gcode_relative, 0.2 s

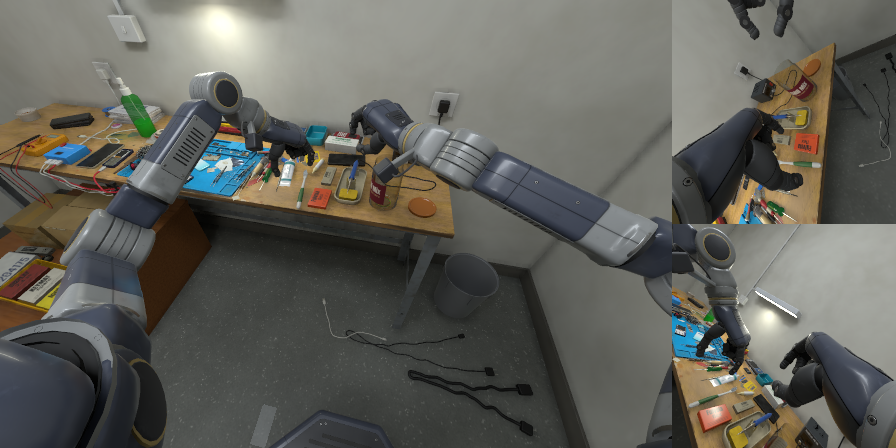R 610 85 276, 50 50 -71, 50 50 71, 10, tips 15 29 123, 16 65 124, 7 43 73, -10 40 65, -21 39 59. L 624 241 175, 17 7 -98, -62 78 -6, 48, tips 15 -4 125, 15 -90 125, 6 -44 75, -10 -40 67, -21 -39 60. Camera 112 18 546, 67 15 -73, 22 -98 0

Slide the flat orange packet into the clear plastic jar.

T1 G91 G1 X0.2 Y-0.4 Z0.2 A0.0 B0.0 C0.0 S21.3
T2 G91 G1 X18.5 Y-9.5 Z-16.2 A1.3 B-1.2 C-7.5 S47.9
